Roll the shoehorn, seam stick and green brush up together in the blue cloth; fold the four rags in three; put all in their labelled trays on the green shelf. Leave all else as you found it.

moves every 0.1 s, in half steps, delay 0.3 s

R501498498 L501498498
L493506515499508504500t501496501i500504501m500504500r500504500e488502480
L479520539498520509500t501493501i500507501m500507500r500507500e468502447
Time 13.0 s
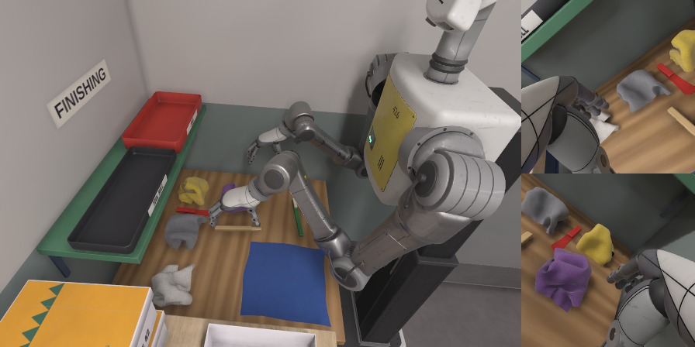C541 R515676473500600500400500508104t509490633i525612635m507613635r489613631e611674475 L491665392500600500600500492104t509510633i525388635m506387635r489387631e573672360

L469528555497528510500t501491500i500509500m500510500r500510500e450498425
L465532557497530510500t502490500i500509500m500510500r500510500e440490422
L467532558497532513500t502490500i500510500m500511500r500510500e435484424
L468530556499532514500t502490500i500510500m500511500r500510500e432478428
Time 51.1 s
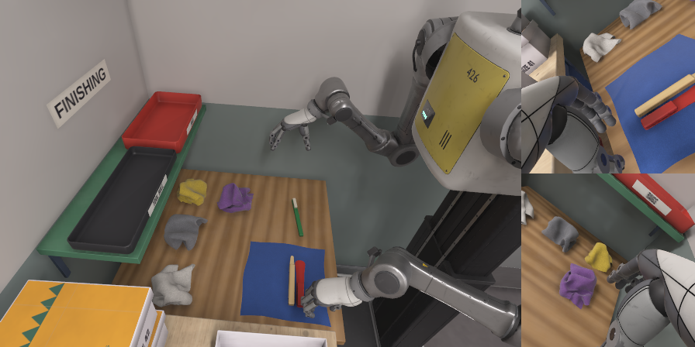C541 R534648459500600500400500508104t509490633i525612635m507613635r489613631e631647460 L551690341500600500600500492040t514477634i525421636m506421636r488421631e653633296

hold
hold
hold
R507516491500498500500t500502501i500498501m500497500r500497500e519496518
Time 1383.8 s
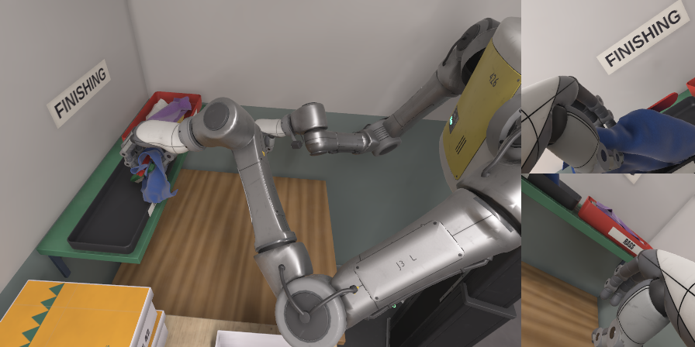C541 R501642444468594513411466529039t514523634i525578635m507579635r489579631e613638464 L445600377457590512589544490023t515471634i524431636m507432635r488434632e529609302

Lt501488497
Lt501488497
Lt501488497
Lt501488497
Lt501488497
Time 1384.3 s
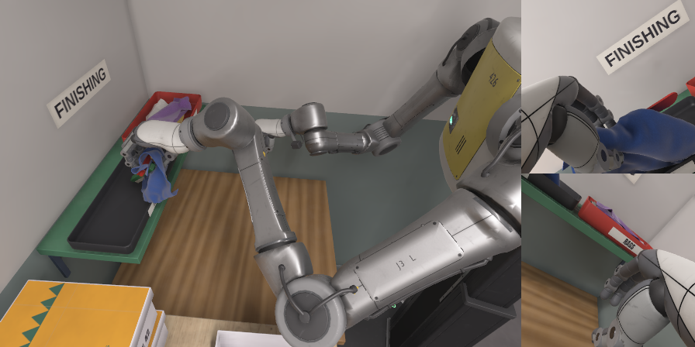C541 R501642444468594513411466529039t514523634i525578635m507579635r489579631e613638464 L445600377457590512589544490023t515471634i524431636m507432635r488434632e529609302

Lt501488497
Lt501488497
Lt501488497
Lt501488497
Lt501488497
Lt501488497
Lt501488497
Lt501488497
Lt501488497
Lt501488497
Lt501488497
Lt501488497
Lt501488497
Lt501488497
Lt501488497
Lt501488497
Lt501488497
Lt501488497
Lt501488497
Lt501488497
Lt501488497
Lt501488497
Lt501488497
Lt501488497
Lt501488497
Lt501488497
Lt501488497
Lt501488497
Lt501488497
Lt501488497
Lt501488497
Lt501488497
Lt501488497
Lt501488497
Lt501488497
Lt501488497
Lt501488497
Lt501488497
Lt501488497
R503500502t500499500i500501500m500501500r500501500 L509496502t501488497
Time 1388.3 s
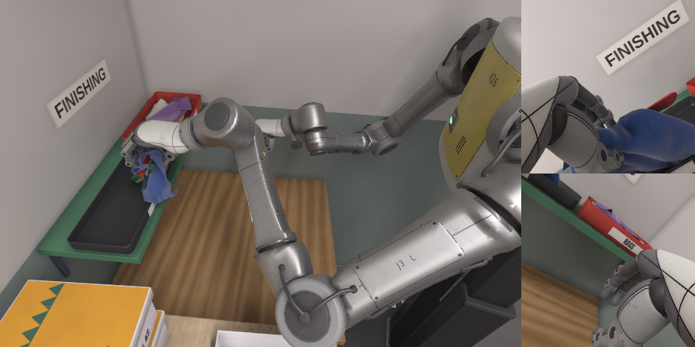C541 R501642444468594513411466529039t514523634i525578635m507579635r489579631e613638464 L445600377457590512589544490023t515471634i524431636m507432635r488434632e529609302

R508510503497500500500t499495500i500505500m500505500r500504500 L527498508t501488497
R512518507494502501500r500505500 L546498516499500502500t501488497
R514522508494504501500 L558500520t501488497
R515524510494504501500 L559502519500502503500t501488497
R515524507494502501500 L558504517t501489498e513514503
R515524507494502501500 L555504518499502502500t501489498e509512505
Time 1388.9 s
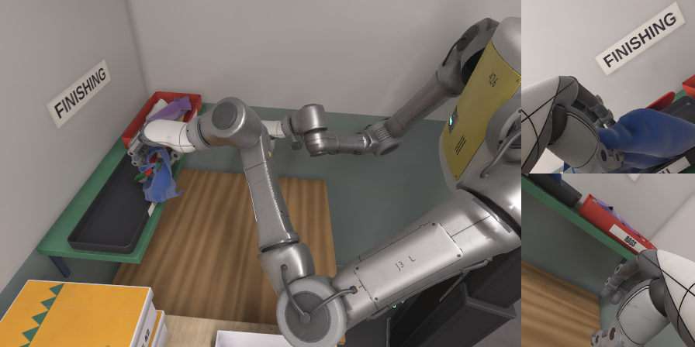C541 R502644445469594511411467530047t513520634i525582635m507583635r489583631e615639464 L449600379456589511589545490024t515471634i524430636m507432635r488434631e530610302

R512522507494504501500 L553504517t501489498e509514507
R514522508494504501500 L552508515t501489497
R515522507493502502500 L552510515t501488498
R516522505493502502500 L553516514t501488498
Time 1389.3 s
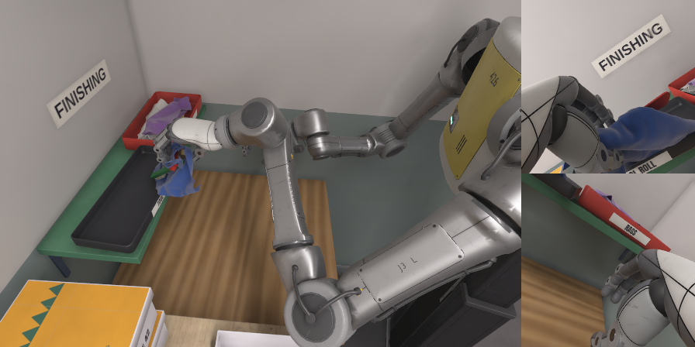C541 R504649446468595508411468533049t513518634i525583635m507584635r489584631e620640463 L461600382454588512588547489024t515471634i524429636m507432635r488435631e533614303

R516522505494504501500 L551522512t501488497
R516522505494504501500 L548532513t501490498
R515522504494502501500 L547538512t500497499i500502500
R515522504494502501500 L547544512500500497500e528524499
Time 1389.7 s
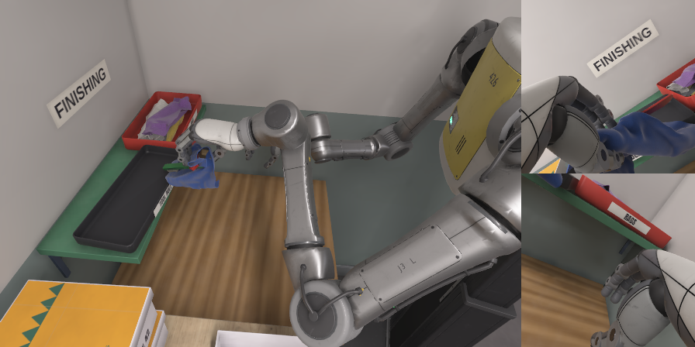C541 R507654447468595504413468537049t513518634i525583635m507584635r489584631e625642463 L471603385454588512587547489023t515470635i525431636m507432635r488434631e536618305

R516520505494504501500 L547548512t500495499i500503500m500501500e531524496
R518520504494504501500t500499500i500501500m500501500 L547552512t500494498i500504499m500502499e534526496
R517520501t499495500i500505501m500504500r500504500 L547556509500500497500t500493498m500502500
R517520501498500499500m500505500r500505500 L547556509t500493498i500504499m500502500
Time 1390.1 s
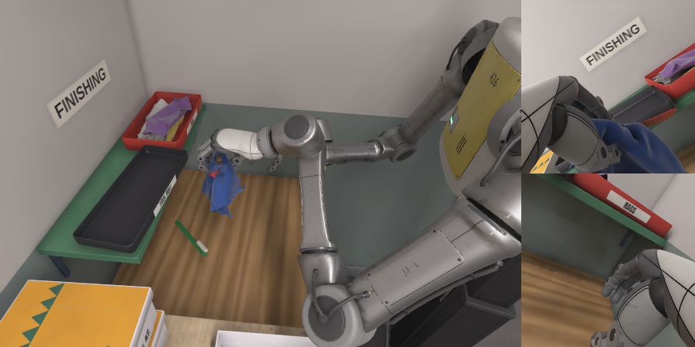C541 R510659448468595501413470540049t513518634i525583635m507584635r489584631e630643462 L481611388455588512588546489015t516465634i524435635m506433635r488435631e543624306

R516520502i500504500 L547556509500502497500t500493498
R516520502500500497500 L545556508t500493498
R517520501e512498507 L543554506t500492498m500502499e537518491
R518520499498500499500e512498507 L545550505500500497500t500492498e535516492
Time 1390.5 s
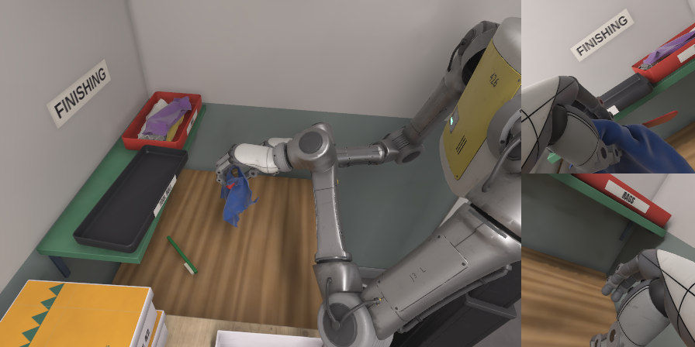C541 R512663449468595499414471542055t513516634i525586636m507586636r489587631e634644461 L489621390456589511588545488014t516465634i525436635m507434635r488435631e551630305

R517520501498500499500e513500503 L545546505t500492498e534516496
R517520501e513502500 L546544503501500496500t500492498e535516497
R517518501500498497500e513500500 L546544503499500494500t500492498e535516497
R519518502e514500498 L546546503t500492498e535514497
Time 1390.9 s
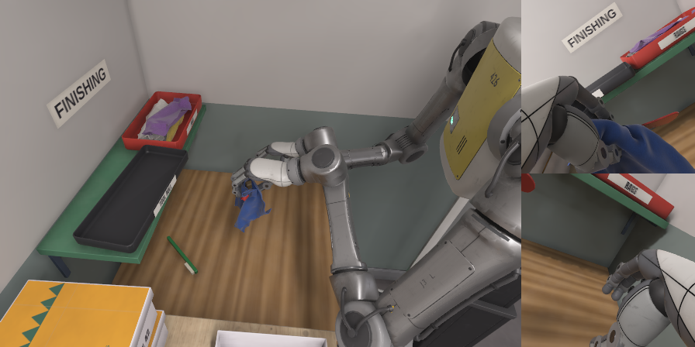C541 R516668449469595499414472542059t512514634i525589636m507589635r489589631e637644461 L498633391456589511589545488014t516465634i525436635m507434635r488435631e559634303

R520518500498500499500e516500500 L546546503498498496500t500492498e535514497
R520518500498500499500 L546546503501498496500t500492498e534512496
R518518499500500497500 L544546502499500494500t500492498
R520518500500500497500 L544544502t500492498
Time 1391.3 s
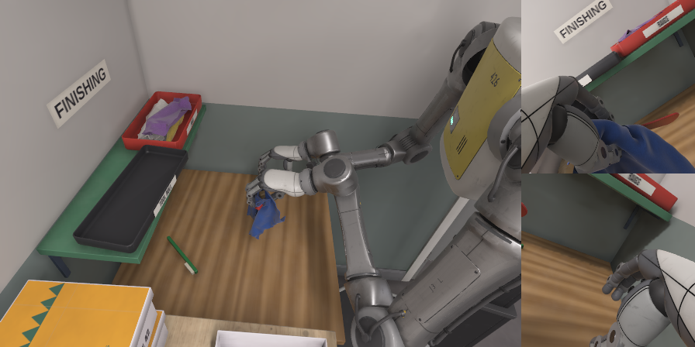C541 R519673449471596498413474542059t512514634i525589635m507589635r489589631e641644461 L508644393459591511590542487013t516465634i525436635m507434635r488435631e567638302

R518518499498500499500 L543544501499500494500t500492498i499505498
R520518500498500499500 L543542501t500492498
R521518499 L541540499501500496500t501492498
R521518499500500497500 L540540498501500496500t501492498i500504499e525506494
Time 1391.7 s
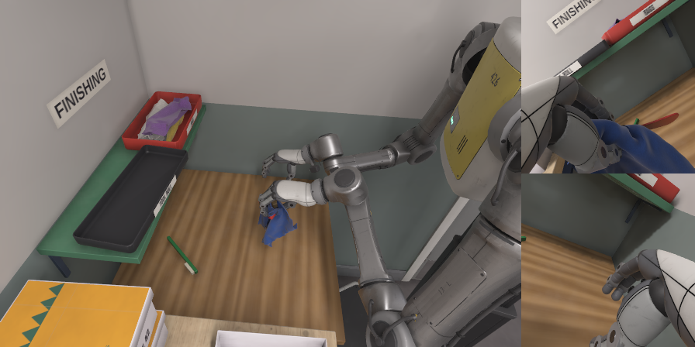C541 R523677449472596497412476542059t512514634i525589635m507589635r489589631e645644461 L518654393462592510591539488013t516465634i525436635m507434635r488434631e575640301

R520518498 L535536497499500494500t501492498e519504495
R520518498497500498500 L532534498t501492498e520504498
R521516499 L531532499499500494500t501492498e520502498
R524516499500500497500 L530530498t501492498e520502498
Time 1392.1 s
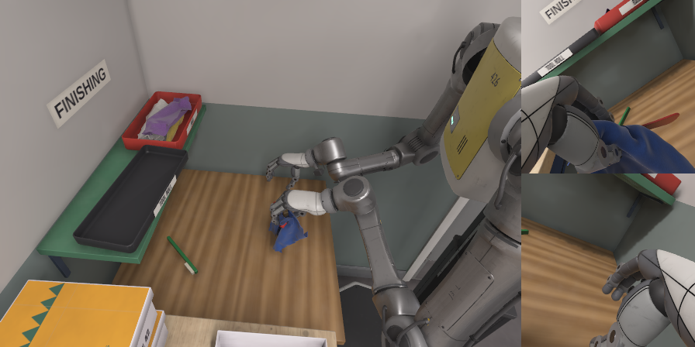C541 R527680450473596497412477542059t512514634i525589635m507589635r489589631e649644460 L525662393464593510592537488013t516465634i524436635m507434635r488434631e582642300

R522516497 L528528497499498494500t501492498e520502498
R520516498 L527528495t501492498e517504498
R513508500498500499500 L525524497501500496500t501492498
R506502499 L522524497499500494500t501492498
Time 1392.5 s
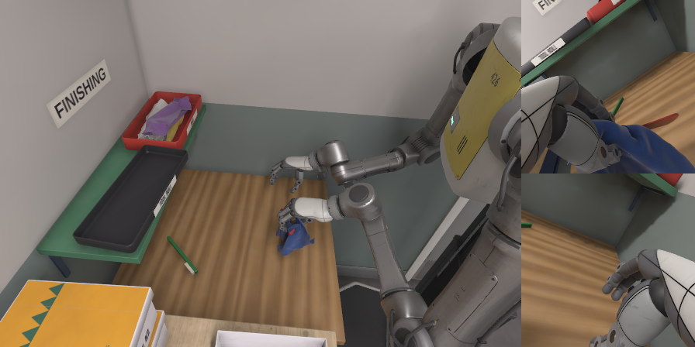C541 R531685449475597495412479542059t512514634i525589635m507589635r489589631e652644460 L532670393468594509594533488014t516465634i525436635m507434635r488434631e586643299

L520522498501498493500t501492498
L520518498t501492498
L512510497t501492498
Lt501492498
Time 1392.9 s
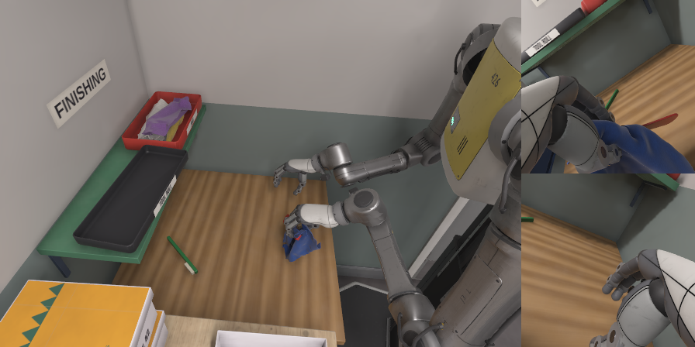C541 R534687449476597495412480543059t512514634i525589635m507589635r489589631e654644460 L537676393470595509594531488014t516465634i525436635m507434635r488434631e590643298

Lt501492498
Lt501492498
Lt501492498
Lt501492498
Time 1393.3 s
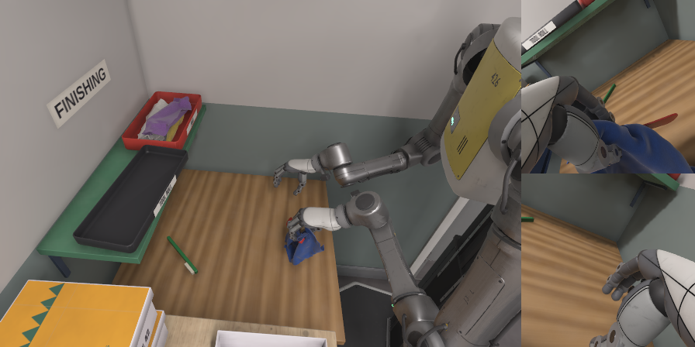C541 R534687449476597495412480543059t512514634i525589635m507589635r489589631e654644460 L540679392473596509595528489014t516465634i525436635m507434635r488434631e592644298

R501498498 Lt501492498
L500498500t501492498
Lt501492498
R500500500 Lt501492498
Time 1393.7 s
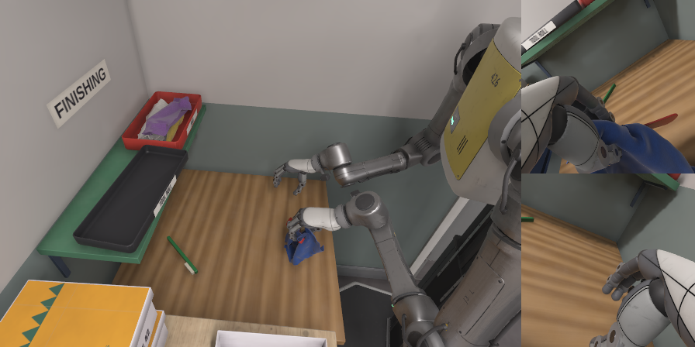C541 R534687449476597495412480543059t512514634i525589635m507589635r489589631e654644460 L540679392473596509595528489014t516465634i525436635m507434635r488434631e592644298

L501500498t501492498
Lt501492498
Lt501492498
Lt501492498
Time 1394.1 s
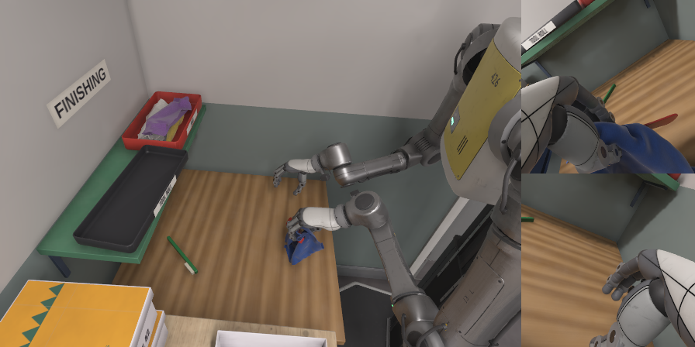C541 R534687449476597495412480543059t512514634i525589635m507589635r489589631e654644460 L540679392473596509595528489014t516465634i525436635m507434635r488434631e592644298

Lt501492498
Lt501492498
Lt501492498
Lt501492498
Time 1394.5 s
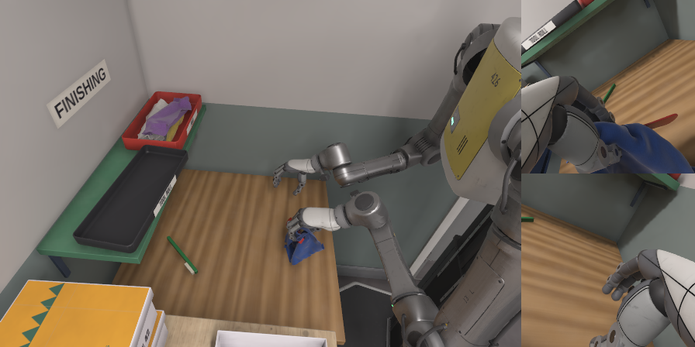C541 R534687449476597495412480543059t512514634i525589635m507589635r489589631e654644460 L540679392473596509595528489014t516465634i525436635m507434635r488434631e592644298

Lt501492498
Lt501492498
Lt501492498
Lt501492498
Lt501492498
Lt501492498
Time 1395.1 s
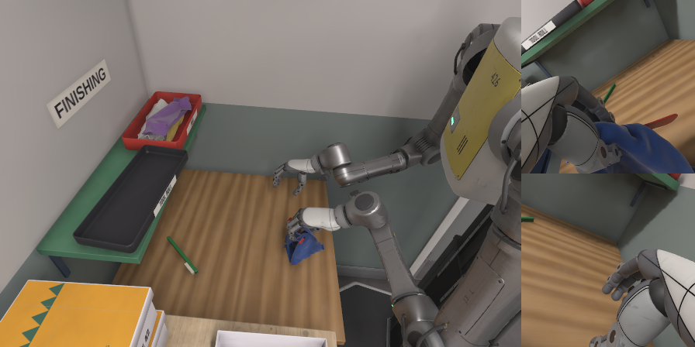C541 R534687449476597495412480543059t512514634i525589635m507589635r489589631e654644460 L540679392473596509595528489014t516465634i525436635m507434635r488434631e592644298

Lt501492498
Lt501492498
Lt501492498
Lt501492498
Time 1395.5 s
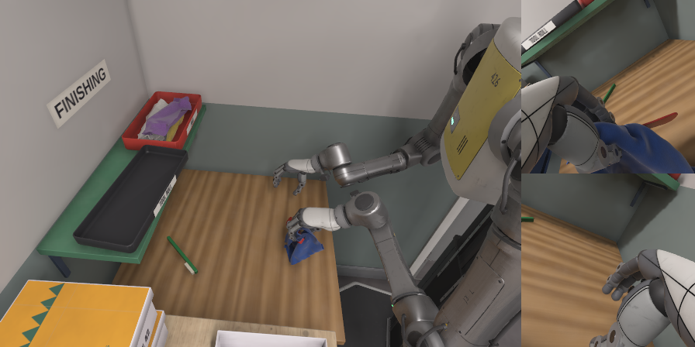C541 R534687449476597495412480543059t512514634i525589635m507589635r489589631e654644460 L540679392473596509595528489014t516465634i525436635m507434635r488434632e592644298

Lt501492498
Lt501492498
Lt501492498
Lt501492498
Lt501492498
Lt501492498
Lt501492498
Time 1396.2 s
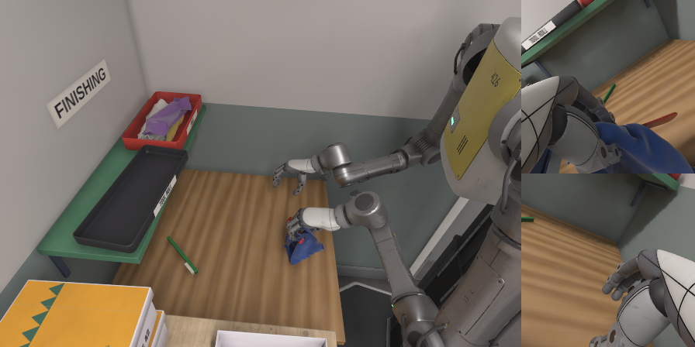C541 R534687449476597495412480543059t512514634i525589635m507589635r489589631e654644460 L540679392473596509595528489014t516465634i525436635m507434635r488434632e592644298

Lt501492498
Lt501492498
Lt501492498
Lt501492498
Lt501492498
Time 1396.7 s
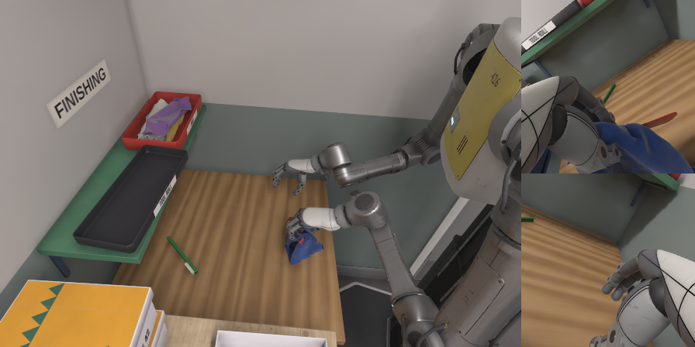C541 R534687449476597495412480543059t512514634i525589635m507589635r489589631e654644460 L540679392473596509595528489014t516465634i525436635m507434635r488434632e592644298

Lt501492498
Lt501492498
Lt501492498
Lt501492498
Lt501492498
Lt501492498
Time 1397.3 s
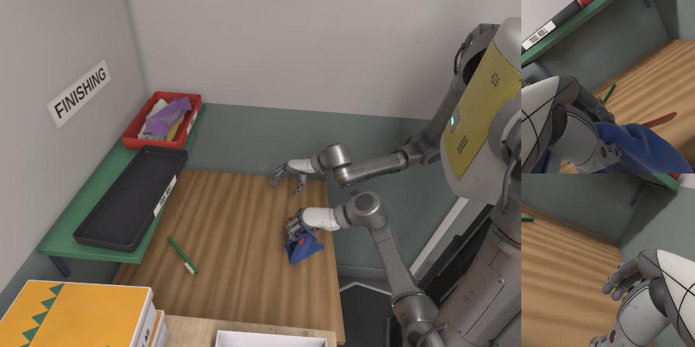C541 R534687449476597495412480543059t512514634i525589635m507589635r489589631e654644460 L540679392473596509595528489014t516465634i525436635m507434635r488434631e592644298

Lt501492498
Lt501492498
Lt501492498
Lt501492498
Lt501492498
Lt501492498
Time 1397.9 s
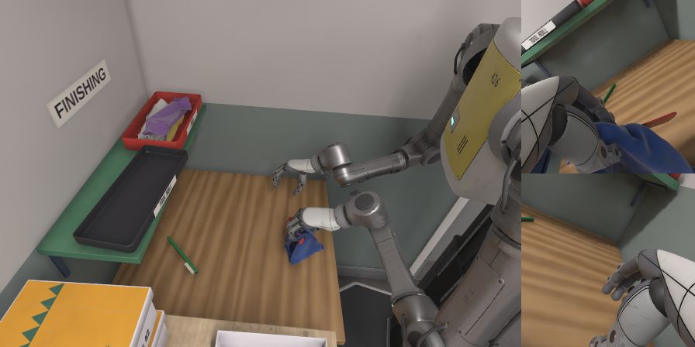C541 R534687449476597495412480543059t512514634i525589635m507589635r489589631e654644460 L540679392473596509595528489014t516465634i525436635m507434635r488434631e592644298

Lt501492498
Lt501492498
Lt501492498
Lt501492498
Lt501492498
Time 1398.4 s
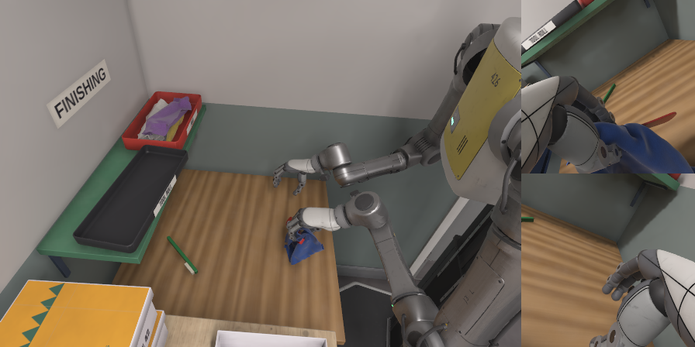C541 R534687449476597495412480543059t512514634i525589635m507589635r489589631e654644460 L540679392473596509595528489014t516465634i525436635m507434635r488434631e592644298

Lt501492498
Lt501492498
Lt501492498
Lt501492498
Lt501492498
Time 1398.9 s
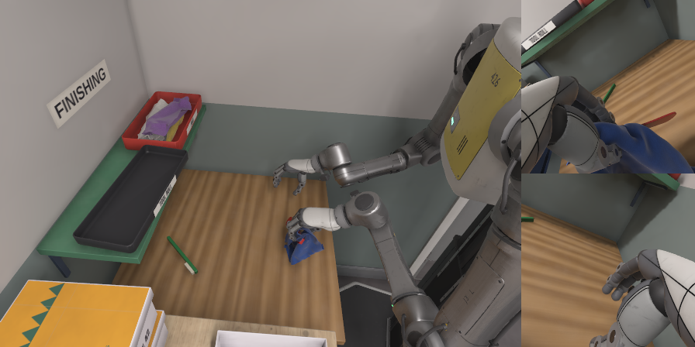C541 R534687449476597495412480543059t512514634i525589635m507589635r489589631e654644460 L540679392473596509595528489014t516465634i525436635m507434635r488434631e592644298

Lt501492498
Lt501492498
Lt501492498
Lt501492498
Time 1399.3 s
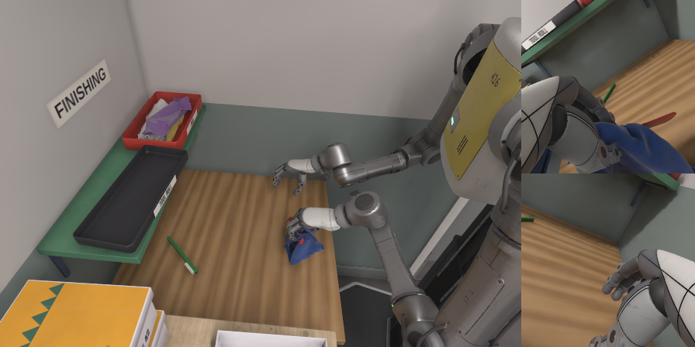C541 R534687449476597495412480543059t512514634i525589635m507589635r489589631e654644460 L540679392473596509595528489014t516465634i525436635m507434635r488434631e592644298

Lt501492498
Lt501492498
Lt501492498
Lt501492498
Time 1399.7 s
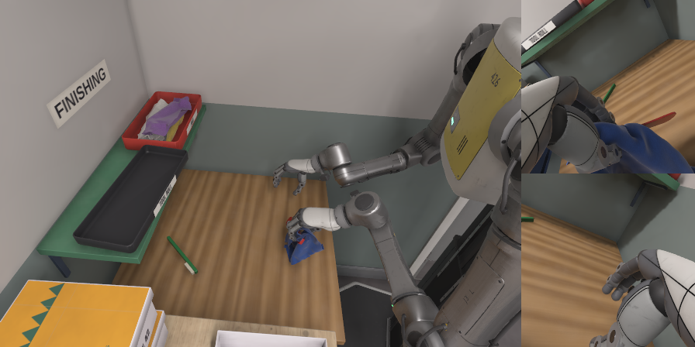C541 R534687449476597495412480543059t512514634i525589635m507589635r489589631e654644460 L540679392473596509595528489014t516465634i525436635m507434635r488434631e592644298

Lt501492498
Lt501492498
Lt501492498
Lt501492498
Lt501492498
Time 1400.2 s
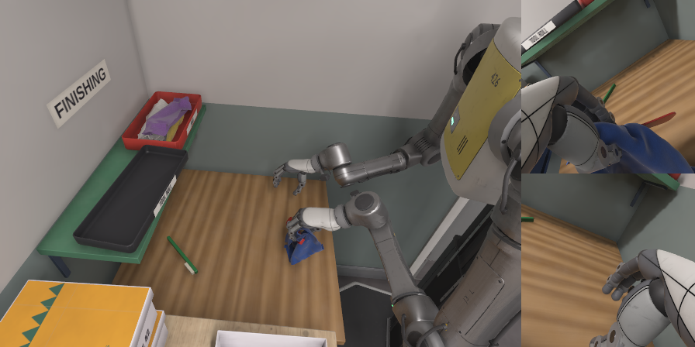C541 R534687449476597495412480543059t512514634i525589635m507589635r489589631e654644460 L540679392473596509595528489014t516465634i525436635m507434635r488434631e592644298

Lt501492498
Lt501492498
Lt501492498
Lt501492498
Lt501492498
Lt501492498
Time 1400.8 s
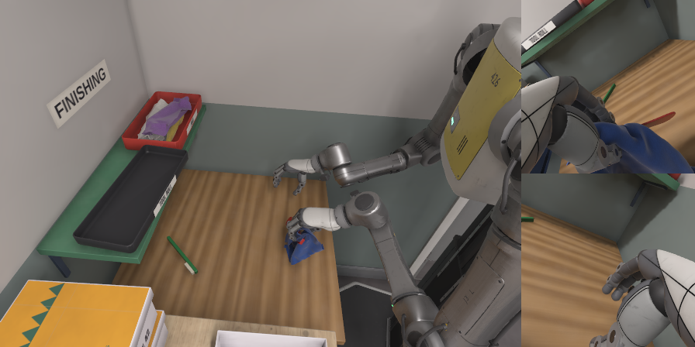C541 R534687449476597495412480543059t512514634i525589635m507589635r489589631e654644460 L540679392473596509595528489014t516465634i525436635m507434635r488434631e592644298

Lt501492498
Lt501492498
Lt501492498
Lt501492498
Lt501492498
Lt501492498
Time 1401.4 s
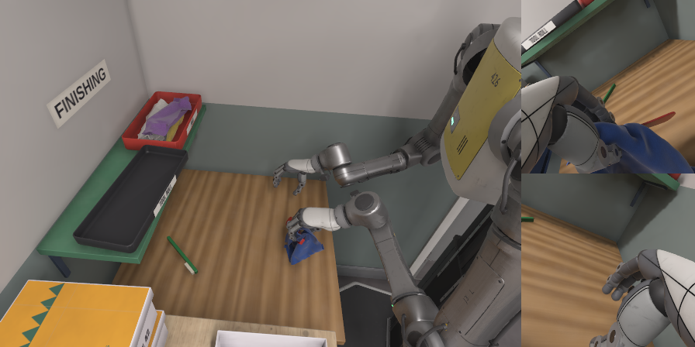C541 R534687449476597495412480543059t512514634i525589635m507589635r489589631e654644460 L540679392473596509595528489014t516465634i525436635m507434635r488434631e592644298

Lt501492498
Lt501492498
Lt501492498
Lt501492498
Lt501492498
Lt501492498
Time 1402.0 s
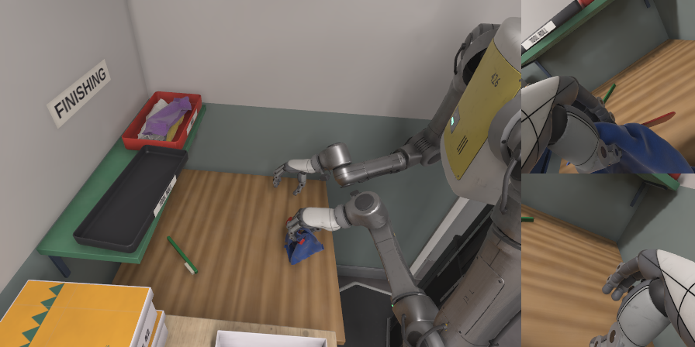C541 R534687449476597495412480543059t512514634i525589635m507589635r489589631e654644460 L540679392473596509595528489014t516465634i525436635m507434635r488434631e592644298

Lt501492498
Lt501492498
Lt501492498
Lt501492498
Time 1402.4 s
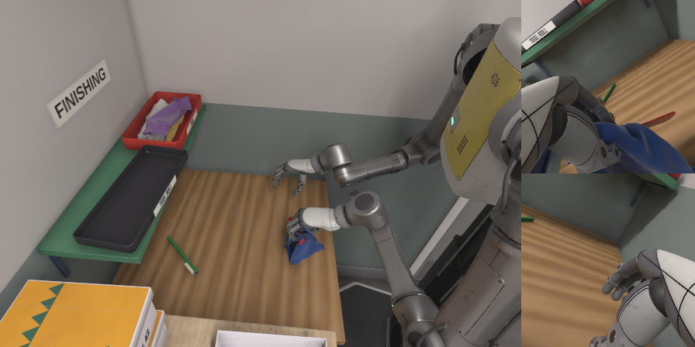C541 R534687449476597495412480543059t512514634i525589635m507589635r489589631e654644460 L540679392473596509595528489014t516465634i525436635m507434635r488434631e592644298

Lt501492498
Lt501492498
Lt501492498
Lt501492498
Lt501492498
Lt501492498
Lt501492498
Lt501492498
Lt501492498
Lt501492498
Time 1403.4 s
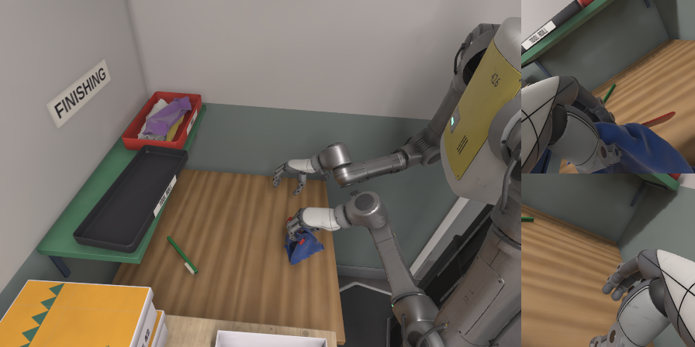C541 R534687449476597495412480543059t512514634i525589635m507589635r489589631e654644460 L540679392473596509595528489014t516465634i525436635m507434635r488434631e592644298

Lt501492498
Lt501492498
Lt501492498
Lt501492498
Lt501492498
Lt501492498
Lt501492498
Lt501492498
Lt501492498
Lt501492498
Lt501492498
Lt501492498
Lt501492498
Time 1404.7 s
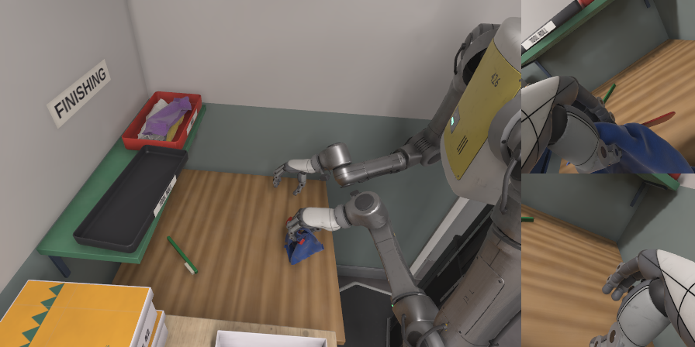C541 R534687449476597495412480543059t512514634i525589635m507589635r489589631e654644460 L540679392473596509595528489014t516465634i525436635m507434635r488434631e592644298

Lt501492498
Lt501492498
Lt501492498
Lt501492498
Lt501492498
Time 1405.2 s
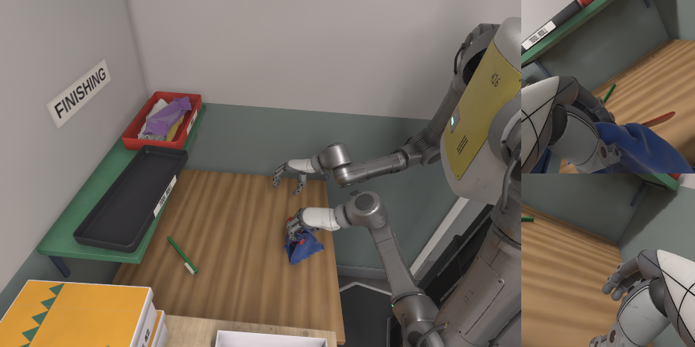C541 R534687449476597495412480543059t512514634i525589635m507589635r489589631e654644460 L540679392473596509595528489014t516465634i525436635m507434635r488434631e592644298

Lt501492498
Lt501492498
Lt501492498
Lt501492498
L496506499500500497500t501492498
L490516500t501492498
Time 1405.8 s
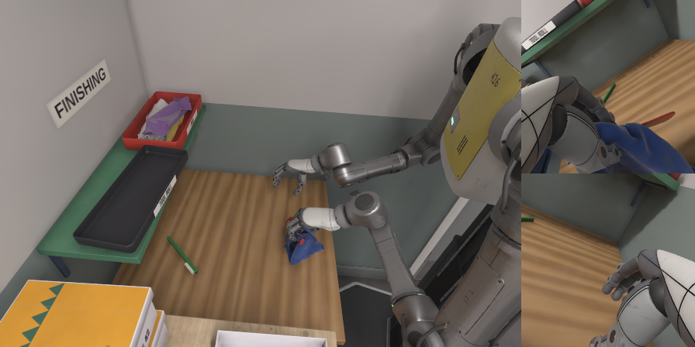C541 R534687449476597495412480543059t512514634i525589635m507589635r489589631e654644460 L540679392473596509595528489014t516465634i525436635m507434635r488434631e592644298

L487522500499500494500t501492498
R501498498 L487522500t501492498
L487520500501500496500t501492498e484496500
L487520500501500496500t501492498
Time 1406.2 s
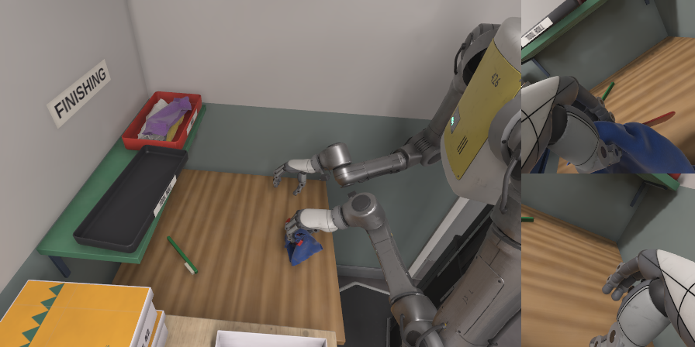C541 R534687449476597495412480543059t512514634i525589635m507589635r489589631e654644460 L538682392474596509596527489014t516465634i525436635m507434635r488434631e591644299

L484522500499500494500t501492498
L484524500499502494500t501492498
L484522500499502494500t501492498
L483520499499500494500t501492498
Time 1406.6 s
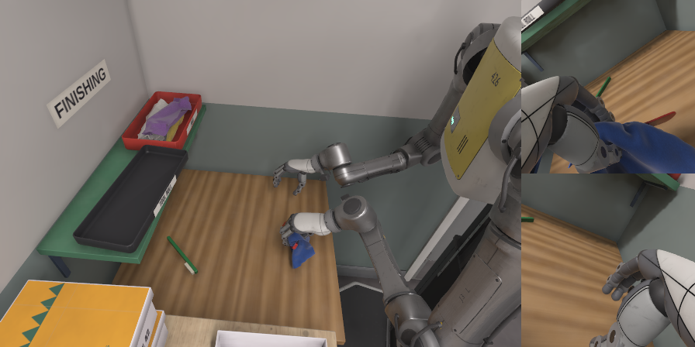C541 R534687449476597495412480543059t512514634i525589635m507589635r489589631e654644460 L535687393478597509597523489014t516465634i525436635m507434635r488434631e589643299

L482520501501500496500t501492498
L482522501501500496500t501492498
L482524501499500494500t501492498
L482522501499500494500t501492498
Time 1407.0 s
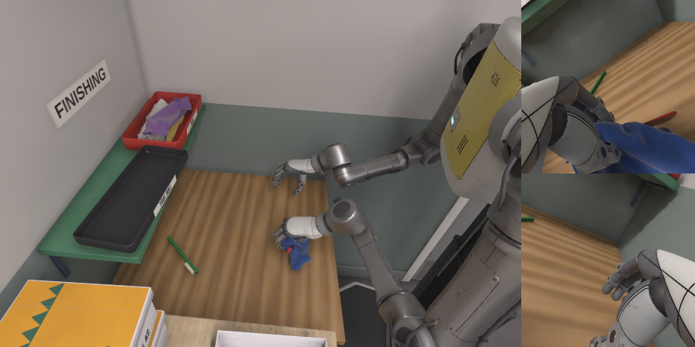C541 R534687449476597495412480543059t512514634i525589635m507589635r489589631e654644460 L532691393482598508597519488014t516465634i525436635m507434635r488434631e587643300

L482522501499500494500t501492498e478498505
L482520501499500494500t501492498
L482520501499500494500t501492498
L482518501501500496500t501492498
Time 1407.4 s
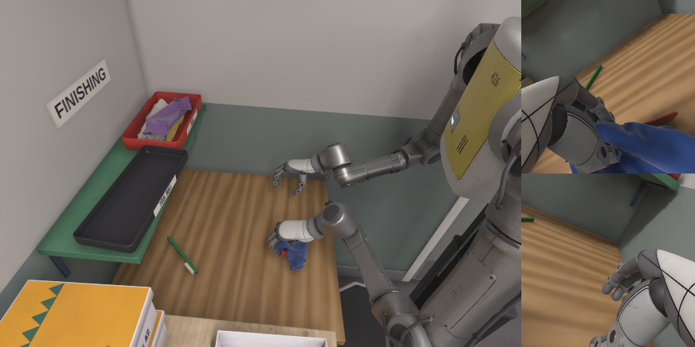C541 R534687449476597495412480543059t512514634i525589635m507589635r489589631e654644460 L528696393485599508598515488014t516465634i525436635m507434635r488434631e584643301

L483518502501502496500t501492498m500502500
L484518500t501492498
L486516499500500497500t501492498
L486514499498500496500t501492498i499505499m500502499
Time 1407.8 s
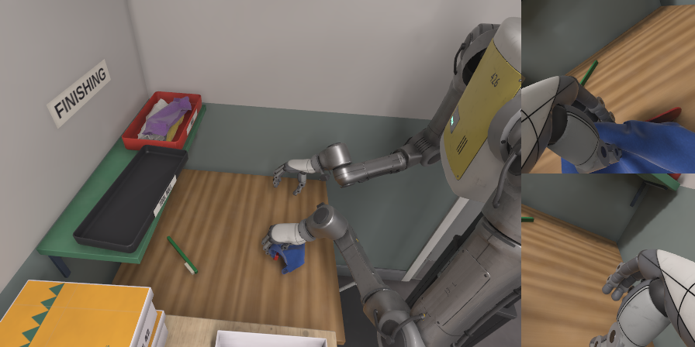C541 R534687449476597495412480543059t512514634i525589635m507589635r489589631e654644460 L524701394489599508599512488013t516464634i525436635m507434635r488435631e580643303

L486514502499500494500t501492498
L486514502t501492498
L487514500500500497500t501492498m500502499
L487512500500500497500t501492498
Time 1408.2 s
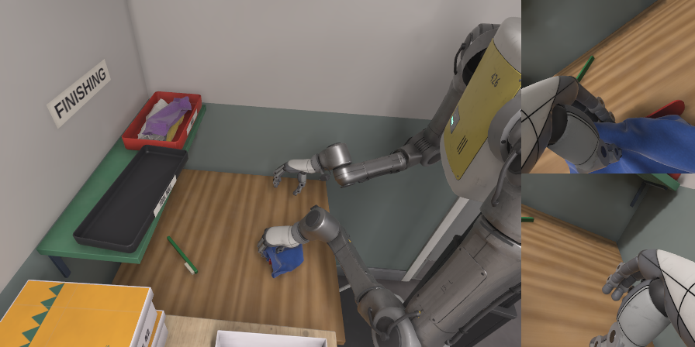C541 R534687449476597495412480543059t512514634i525589635m507589635r489589631e654644460 L520705394493599507599508487013t516464634i525435636m507435635r488434632e578642304

L489512501500500497500t501492498
L489510501500500497500t501492498i499505498
L493506499t501491498
Lt501492498
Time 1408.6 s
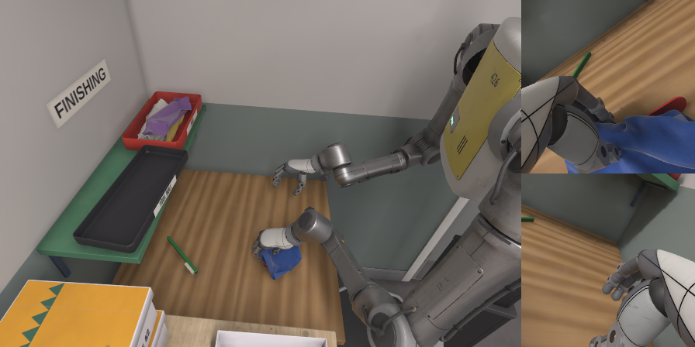C541 R534687449476597495412480543059t512514634i525589635m507589635r489589631e654644460 L517709394496600507599505487013t516464634i525436636m507435635r488433632e576642306

Lt501491498
Lt501491498
Lt501491498
Lt501491498
Lt501491498
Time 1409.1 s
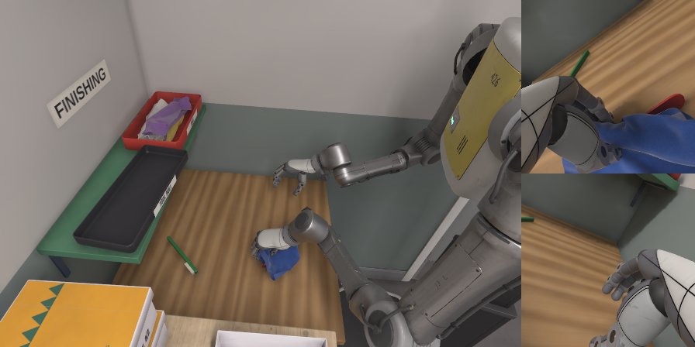C541 R534687449476597495412480543059t512514634i525589635m507589635r489589631e654644460 L516710394497600507599504487013t516464634i525436635m507435635r488434632e575642307

Lt501491498
Lt501491497
Lt501491497m500503499
Lt501491497
Lt501492498
Lt501492498
Lt501491498
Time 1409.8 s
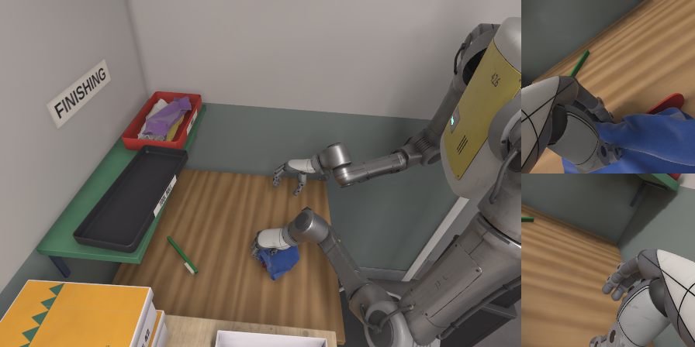C541 R534687449476597495412480543059t512514634i525589635m507589635r489589631e654644460 L516710394497600507599504487013t516464634i525436635m507435635r488434632e575642307

Lt501491498
Lt501491498
Lt501491498
Lt501491498
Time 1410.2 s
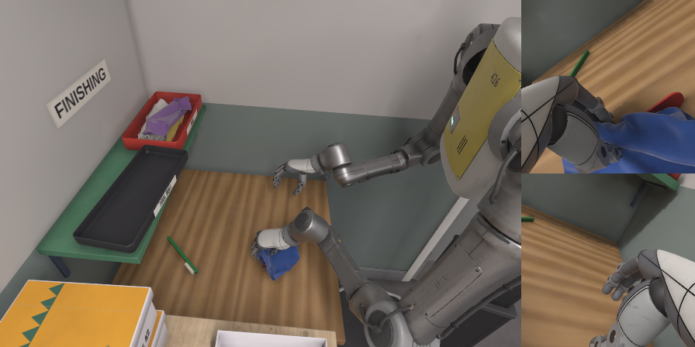C541 R534687449476597495412480543059t512514634i525589635m507589635r489589631e654644460 L516710394497600507599504487012t516464634i525436635m507435635r488434631e575642307

Lt501491498
Lt501491497
Lt501491497
Lt501491497
Lt501491498
